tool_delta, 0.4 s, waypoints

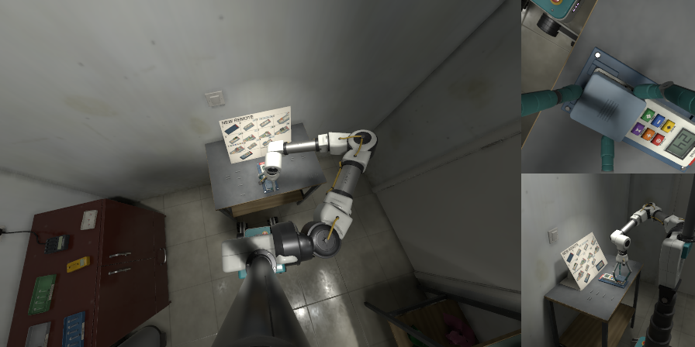R 55 1015 330, 0 100 0, -26 0 97, 64, tips 0 -38 200, 33 19 200, -34 19 200. Base. Camera 1066, 0 93 36, 100 0 0

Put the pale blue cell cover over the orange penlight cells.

R500499505499500499485t500504500i491495498m508497499 B500500500
